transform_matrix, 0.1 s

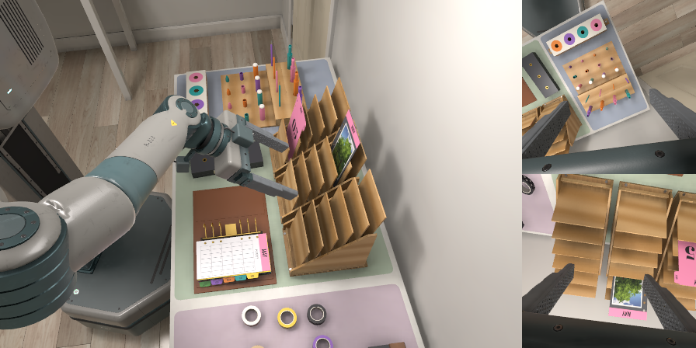R 676 -65 239, 70 21 -68, -29 96 0, 110. L 502 420 421, 0 0 -100, 0 100 0, 128. Camera 745 -536 909, -14 55 -82, 98 18 -5
right matrix: -0.655 -0.292 0.697 0.676 -0.198 0.957 0.214 -0.065 -0.729 0.002 -0.684 0.239; gripper: 0.110
left matrix: -1.000 0.000 -0.002 0.502 0.000 1.000 0.000 0.420 0.002 0.000 -1.000 0.421; gripper: 0.128

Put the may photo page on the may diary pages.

right matrix: -0.484 -0.292 0.825 0.704 -0.148 0.956 0.252 -0.022 -0.863 0.000 -0.506 0.276
left matrix: -1.000 0.000 -0.001 0.503 0.000 1.000 0.000 0.420 0.001 0.000 -1.000 0.420
